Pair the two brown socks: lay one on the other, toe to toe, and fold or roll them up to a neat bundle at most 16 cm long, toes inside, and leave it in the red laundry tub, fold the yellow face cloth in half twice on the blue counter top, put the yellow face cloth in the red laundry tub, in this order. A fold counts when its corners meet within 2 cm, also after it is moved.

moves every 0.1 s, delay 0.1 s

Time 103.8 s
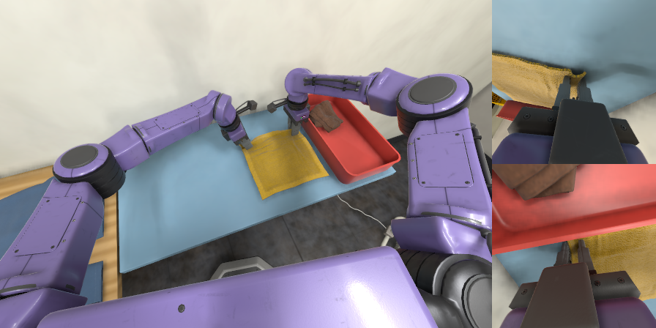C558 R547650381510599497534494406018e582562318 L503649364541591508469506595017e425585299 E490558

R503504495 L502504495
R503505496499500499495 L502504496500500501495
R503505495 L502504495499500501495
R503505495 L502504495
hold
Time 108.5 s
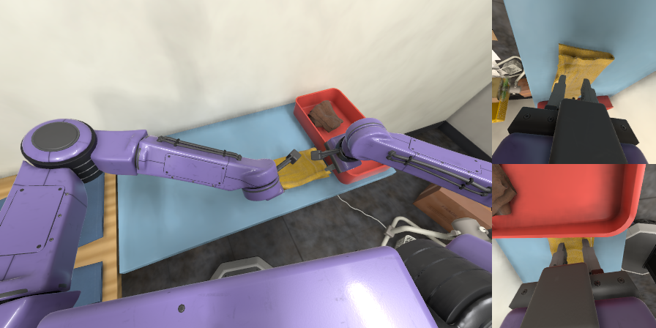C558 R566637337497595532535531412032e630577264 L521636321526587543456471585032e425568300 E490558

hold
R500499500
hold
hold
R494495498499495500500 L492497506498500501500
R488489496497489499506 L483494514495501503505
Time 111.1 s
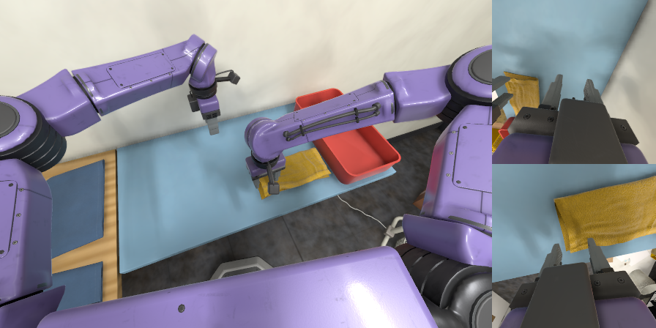C558 R515638321509600503594491533052e586548312 L474618359500600500466500594044e418555296 E490558

R500505500
R500514500
R500522500
R500526500
R499526500e495515507
R499524500
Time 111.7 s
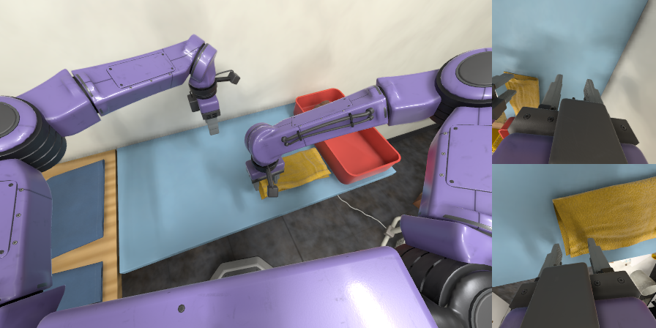C558 R515645321509600503594491533052e584551314 L474618359500600500466500594044e418555296 E490558

R500519499
hold
R501505500500500500490
R503504501
R505503502500500501489
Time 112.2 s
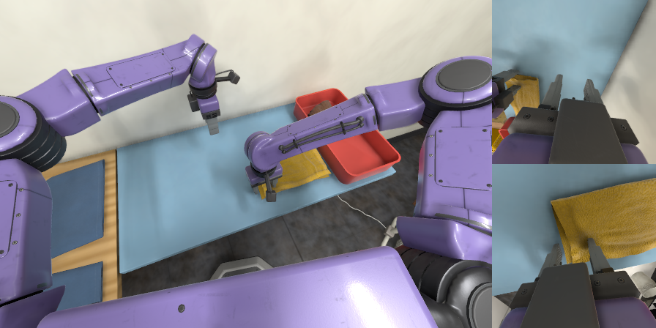C558 R515650321509600503594491533042e583553315 L474618359500600500466500594044e418555296 E490558

R506503502
R506504502500500501490
R507504502
R507504502499500500490
R508504502
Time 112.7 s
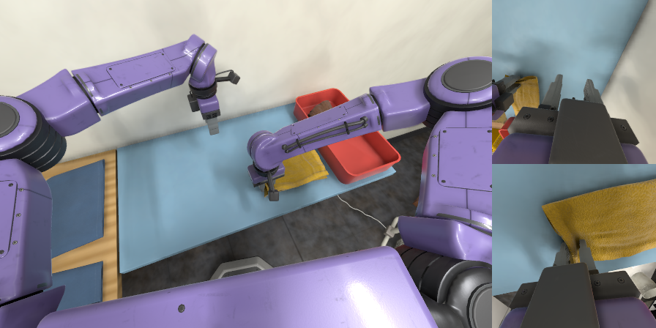C558 R517650322508600504594491533013e585553315 L474618359500600500466500594044e418555296 E490558

R507505502499500500493
R508505502
R507505502
hold
R505502502
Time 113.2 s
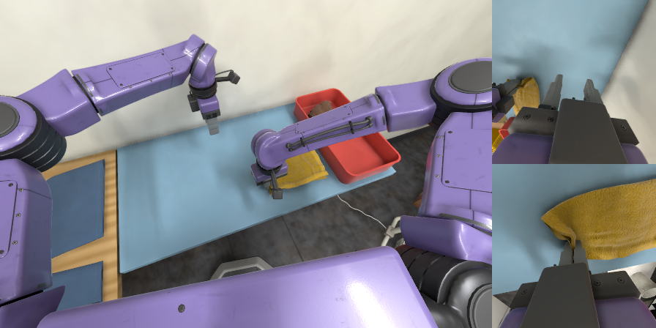C558 R519650323508600503594491533007e588553314 L474618359500600500466500594044e418555296 E490558

R506496502
R509488503e513495493
R510479504e516493490
R510474504
R509475502
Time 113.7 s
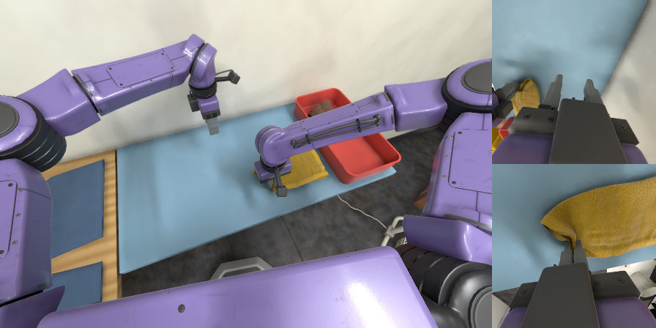C558 R522645323508600503594491533007e592551310 L474618359500600500466500594044e418555296 E490558

R507481502
hold
hold
hold
hold
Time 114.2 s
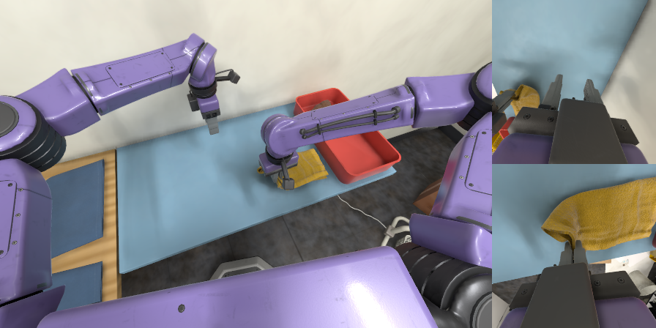C558 R524639324508600503594491533007e594549308 L474618359500600500466500594044e418555296 E490558

R506491502499500502500
R512482504499500504500
R522471507497501508500
R530466510496501510500e549510465
R539469514496500512500
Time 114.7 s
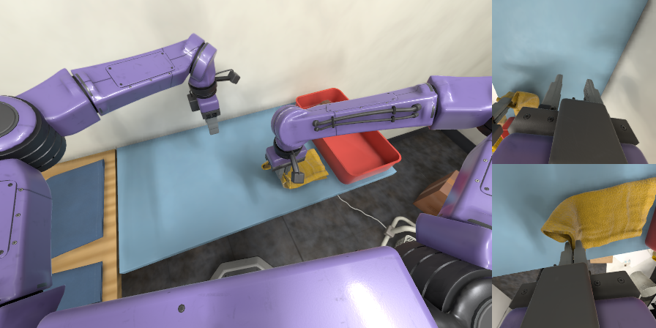C558 R530632326501600501594499533007e605549301 L474618359500600500466500594044e418555296 E490558

R545477516496500512500
R548494517496500512500
R547510517495500512500
R543524515495500512500
R538532513495500512500
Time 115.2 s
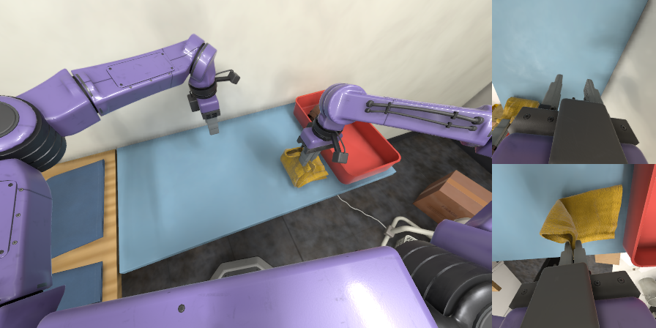C558 R548630333484599495593517533007e622561285 L474618359500600500466500594044e418555296 E490558

R530533510496500510500
R523531508497500508500
R517527506498500506500
R513524505499500505500
R509517503
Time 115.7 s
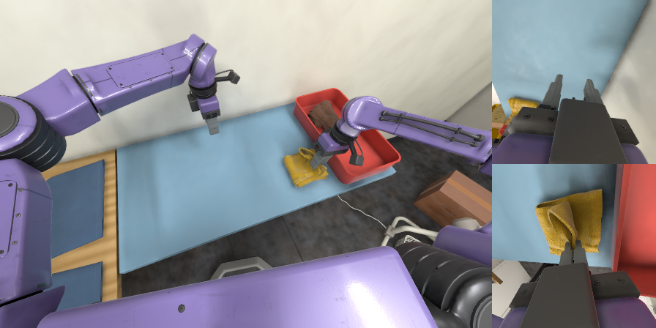C558 R558642336473596490590529532007e625567280 L474618359500600500466500594044e418555296 E490558

hold
R501503501500500501500
hold
hold
hold
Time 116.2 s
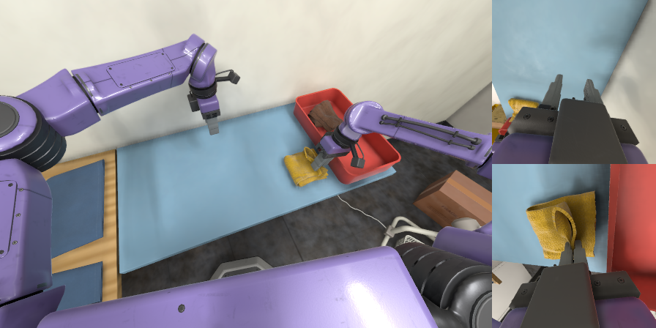C558 R559644337471595490590530532007e625568280 L474618359500600500466500594044e418555296 E490558

R501497500500500500513
R502494500500500500529
R503492501
R503490501
R504486501
R504482501
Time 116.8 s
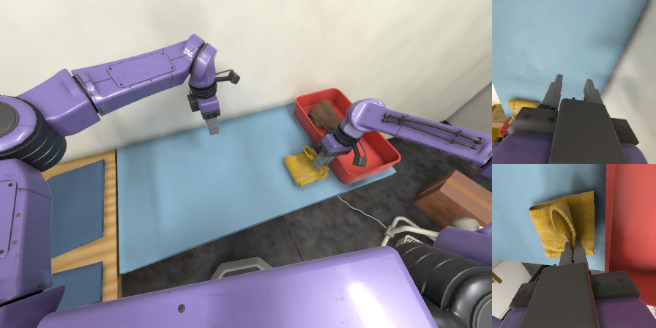C558 R560642337471595490590530532031e626568278 L474618359500600500466500594044e418555296 E490558

R504479501
R503479501
R502485501
hold
hold
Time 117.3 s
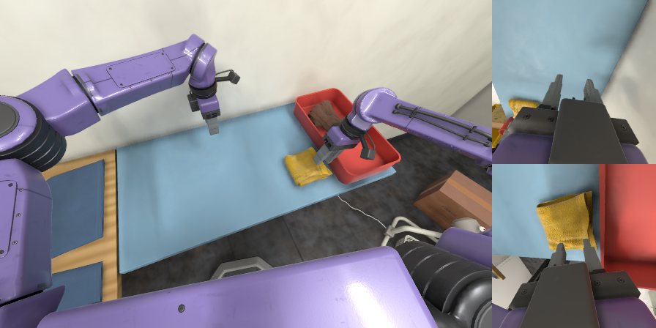C558 R561634337471595490590530532036e627568277 L474618359500600500466500594044e418555296 E490558

R500499500
hold
hold
R496500501501500497509
R491502503503499492532
R485504505506498483500e486486526
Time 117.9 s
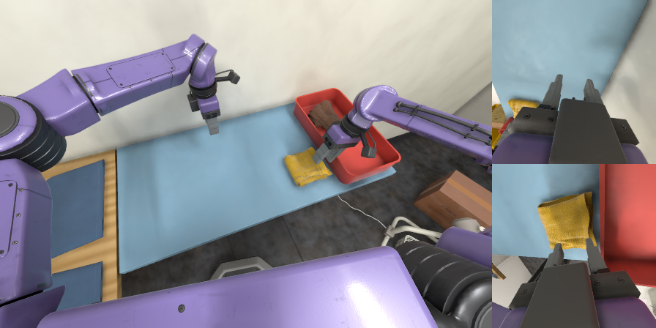C558 R560634338474596491591528532068e626567278 L473618359500600500466500594044e418555296 E490558

R481508507509498477505
R481516506508498478500
R485523505507498484500
R491528503
R496528501
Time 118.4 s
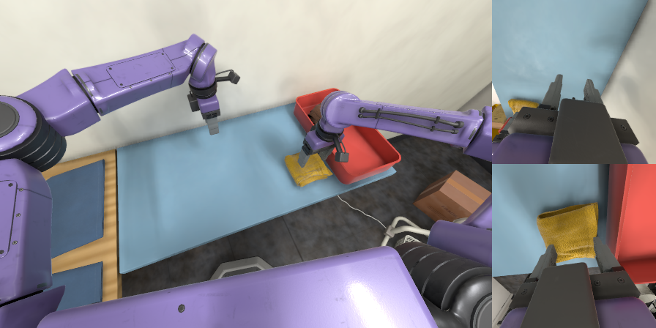C558 R554641340499600500593501536073e618561291 L474618359500600500466500594044e418555296 E490558

R499525501501500499500
R500521500
R500514500
R500508500500500500490
R500505500
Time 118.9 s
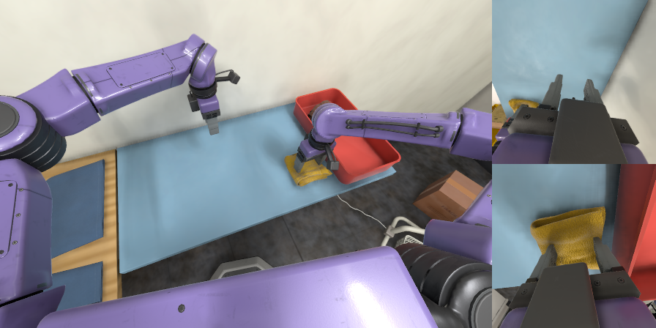C558 R553648341500600501593500536063e616562294 L474618359500600500466500594044e418555296 E490558

R500505500499500500490
R499505499
R499505499500500500490
R498505499500500500490
R499505499500500500490
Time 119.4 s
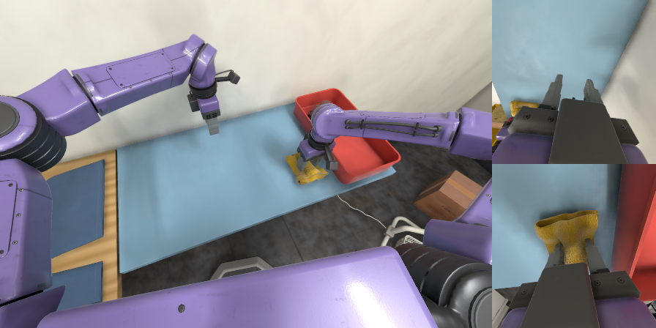C558 R553648340500600501593499536043e616562294 L474618359500600500466500594044e418555296 E490558

R498505499499500500490
R499505499499500500490
R498505499499500500490
R499505499499500500493
hold
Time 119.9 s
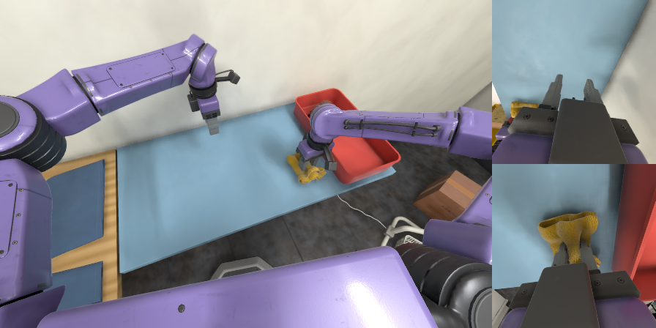C558 R552648340501600501593499536022e615561295 L474618359500600500466500594044e418555296 E490558

R500503499
R500495499
R500484499
R500473499e507496491
R500463500
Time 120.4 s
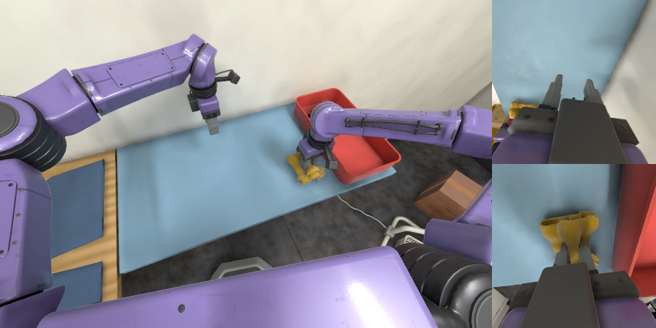C558 R552644340500600500593500536022e616560293 L474618359500600500466500594044e418555296 E490558

R500458499
R499456500
R500457500500500500500
R500458500
R500461500
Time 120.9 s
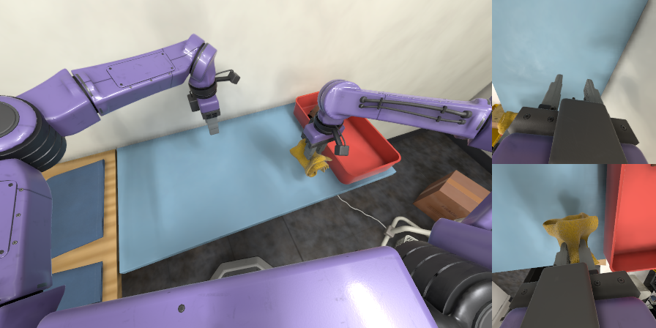C558 R552627340500600500593500536022e618556289 L474618359500600500466500594044e418555296 E490558

R500467499
R500478500
R500488500
hold
hold
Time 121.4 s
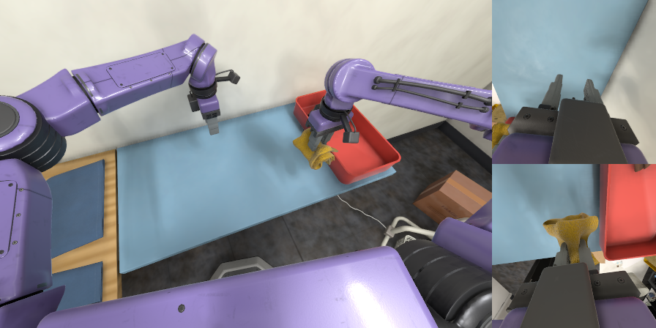C558 R552618340500600500593500536022e618553288 L474618359500600500466500594044e418555296 E490558

hold
hold
R509500503
R519500506e509512492
R533499511500501500500
R544498514
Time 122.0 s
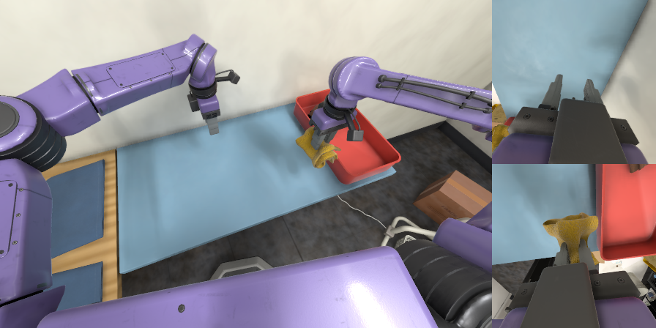C558 R557618341500600500593500536022e620556286 L474618359500600500466500594044e418555296 E490558

R551498516
R554498518
R555498518
R555498518
R555499518500501499500
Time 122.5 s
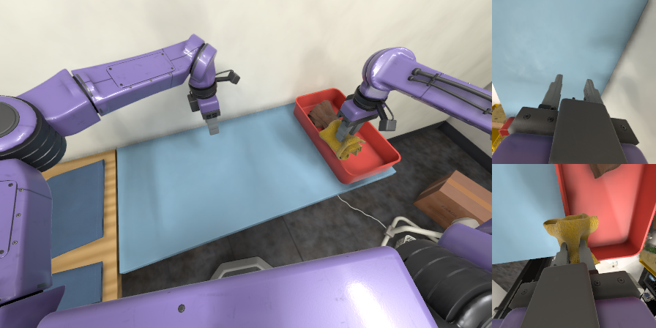C558 R578617348500600500593500536022e625562279 L474618359500600500466500594044e418555296 E490558

R553502517
R546511515
R536521512
R524531508
R515538505
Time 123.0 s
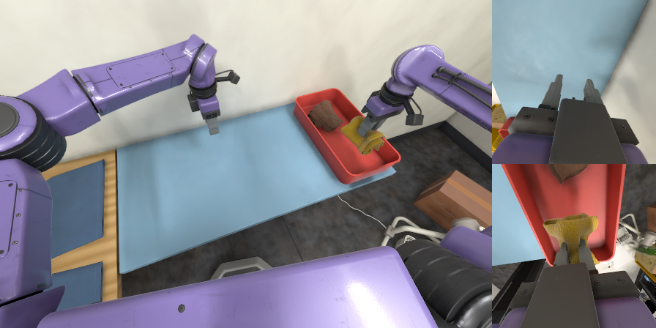C558 R595622354500600500594500535022e626565276 L473618359500600500466500594044e418555296 E490558

R509541503
R506542502
R503537501
R500532500
R497526499
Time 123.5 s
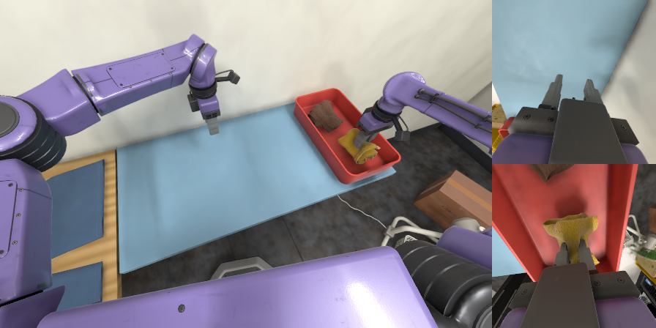C558 R598638355500600500594500535022e626567278 L473618359500600500466500594044e418555296 E490558

R495523498
R494521497
R494519498500500501512
R496514498
R499509499500500500514
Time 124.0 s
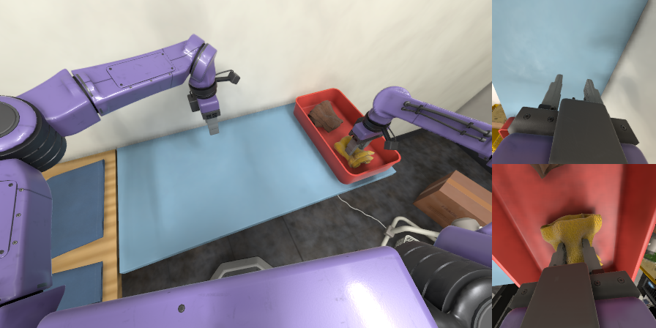C558 R596646355500600500594500535034e625567280 L474618359500600500466500594044e418555296 E490558

R501506499
R502505500500500500514
R503505500
R503504500500501500515
R504504501
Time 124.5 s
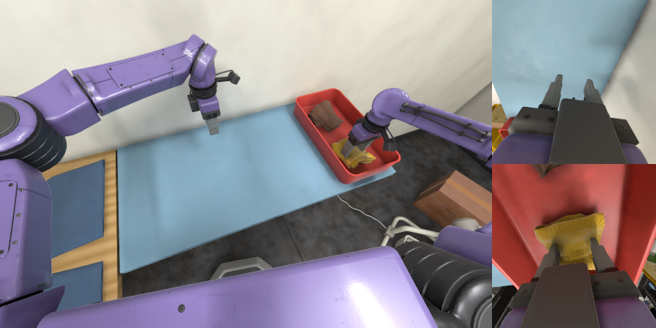C558 R597646355500600501594500535076e626567280 L474618359500600500466500594044e418555296 E490558

hold
R503504500
hold
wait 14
R502496500
R502487500499500499504
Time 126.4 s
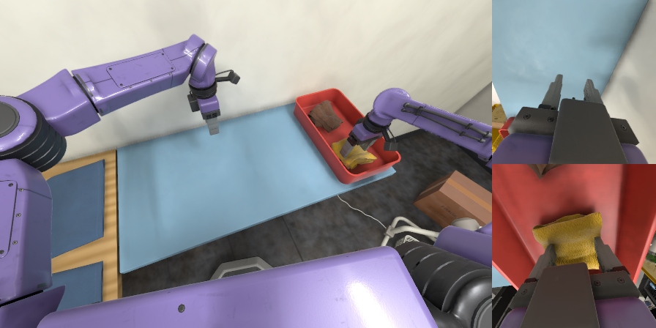C558 R597646355500600501594500534076e626567279 L474618359500600500466500594044e418555296 E490558

R502475500
R501465500500500500504
R499459499
R498457498500500500503
R496457497e502498495
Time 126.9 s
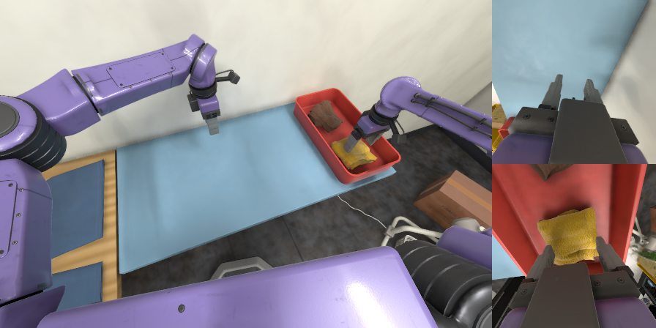C558 R597635354500600501594500534085e627567276 L474618359500600500466500594044e418555296 E490558

R493457495500500500504e502499495
R487455491e501497496
R481452486500500500503e501495496
R477451483e500494498
R475454481e499493500
